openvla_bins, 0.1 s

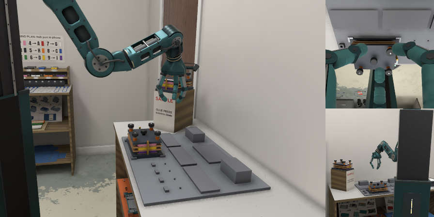R 39 -42 1020, -4 97 24, -25 22 -94, 44, tips 0 -30 153, 26 15 153, -26 15 152. Base. Camera 425, 3 -97 -24

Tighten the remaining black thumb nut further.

done
